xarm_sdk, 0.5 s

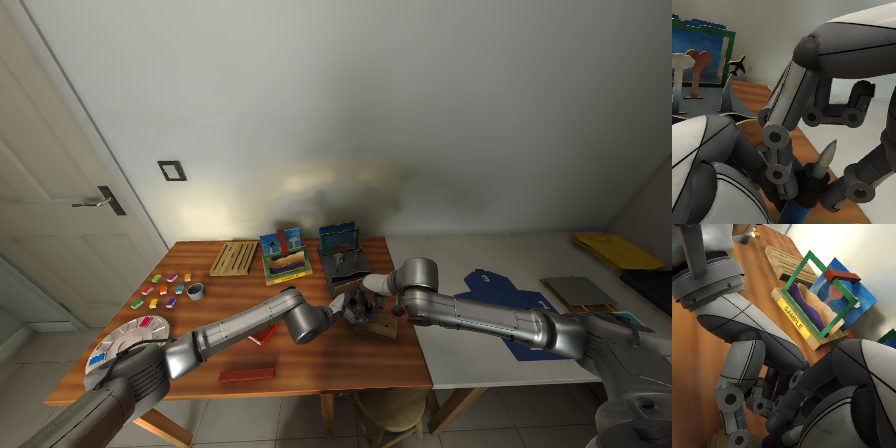R 518 -198 117, -1 0 -100, 78 63 -1, 14, tips 16 36 134, 26 66 135, 6 65 135, -11 46 61. L 521 -192 73, -20 -76 -62, -97 26 0, 3, tips 16 -37 133, 17 -65 134, 7 -48 68, -12 -47 60. Base. Camera 141 -20 726, 79 -16 -59, -19 -98 0
right.set_servo_cartesian([518.1, -197.8, 116.6, -179.6, -0.5, 128.9])
right.set_gripper_position(113)
right.move_thumb(16.1, 35.5, 133.7)
right.move_index(25.5, 65.7, 134.8)
right.move_middle(6.0, 65.3, 134.9)
right.move_ring(-10.6, 45.5, 60.7)
left.set_servo_cartesian([521.2, -192.2, 73.5, -179.8, -52.0, -105.1])
left.set_gripper_position(25)
left.move_thumb(16.5, -37.3, 132.9)
left.move_index(17.2, -64.9, 134.0)
left.move_middle(6.9, -48.3, 67.8)
left.move_ring(-11.6, -46.9, 60.2)
base.move(0.0, 0.0, 0.0)

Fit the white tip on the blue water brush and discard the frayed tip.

right.set_servo_cartesian([518.8, -196.6, 116.9, -180.1, -0.1, 102.7])
right.set_gripper_position(133)
right.move_thumb(16.1, 34.5, 133.7)
right.move_index(25.6, 66.6, 134.5)
right.move_middle(6.0, 66.1, 134.6)
right.move_ring(-10.6, 46.2, 60.4)
left.set_servo_cartesian([522.2, -191.6, 73.4, -179.9, -52.0, -104.9])
left.set_gripper_position(0)
left.move_thumb(18.5, -73.6, 114.8)
left.move_index(24.0, -27.9, 112.9)
left.move_middle(6.8, -48.4, 67.8)
left.move_ring(-11.6, -47.0, 60.2)
base.move(0.1, 0.1, 0.0)
